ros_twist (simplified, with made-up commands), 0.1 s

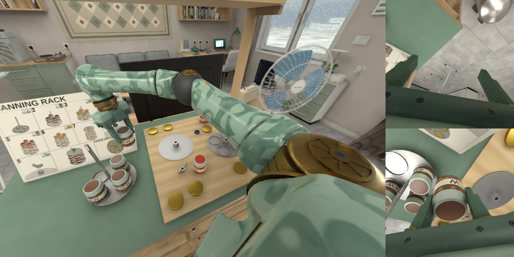R 602 -202 146, -17 -5 -98, 24 -97 1, 54. L 444 315 309, 43 0 -90, -1 100 -1, 110. Base. Head -52 39. Camera 161 -67 489, 48 -61 -63, -78 -62 0

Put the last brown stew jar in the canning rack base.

right_twist: {linear: {x: 0.048, y: 0.229, z: -0.007}, angular: {x: 0.01, y: 0.00, z: 0.30}}
right_gripper: {position: 0.041}
left_twist: {linear: {x: 0.000, y: 0.000, z: 0.000}, angular: {x: 0.00, y: 0.00, z: 0.00}}
left_gripper: {position: 0.110}
cmd_vel: {linear: {x: 0.000, y: 0.000}, angular: {z: 0.00}}
head: {pan: 0.00, tilt: 0.00}
